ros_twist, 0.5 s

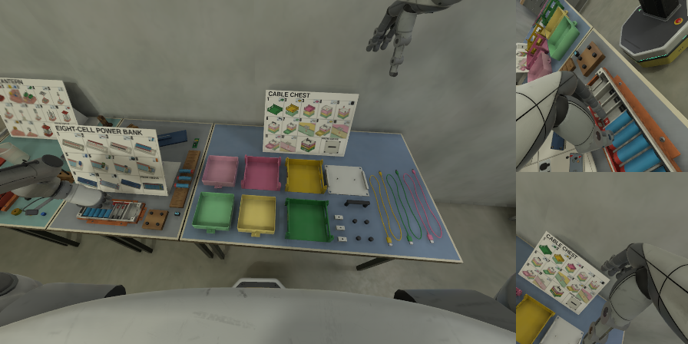R 630 -292 557, 0 0 -100, 100 0 0, 104, tips 9 -10 133, 25 112 135, 7 113 135, -11 113 131. L 454 634 52, 21 16 -96, 7 98 17, 12, tips 15 -31 134, 16 -71 135, 7 -47 77, -11 -44 71. Base. Camera 128 3 788, 57 1 -82, 1 -100 0

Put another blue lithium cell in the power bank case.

right_twist: {linear: {x: -0.001, y: 0.000, z: 0.000}, angular: {x: 0.00, y: 0.00, z: 0.00}}
right_gripper: {position: 0.104}
right_thumb: {thumb_x: 0.000, thumb_y: 0.000, thumb_z: 0.000}
right_index: {index_x: 0.000, index_y: 0.000, index_z: 0.000}
right_middle: {middle_x: 0.000, middle_y: 0.000, middle_z: 0.000}
right_ring: {ring_x: 0.000, ring_y: 0.000, ring_z: 0.000}
left_twist: {linear: {x: 0.011, y: -0.015, z: 0.235}, angular: {x: -0.01, y: 0.00, z: 0.08}}
left_gripper: {position: 0.012}
left_thumb: {thumb_x: 0.000, thumb_y: 0.000, thumb_z: 0.000}
left_index: {index_x: 0.000, index_y: 0.000, index_z: 0.000}
left_middle: {middle_x: 0.000, middle_y: -0.001, middle_z: 0.006}
left_ring: {ring_x: 0.000, ring_y: 0.000, ring_z: 0.002}
cmd_vel: {linear: {x: 0.000, y: 0.000}, angular: {z: 0.000}}
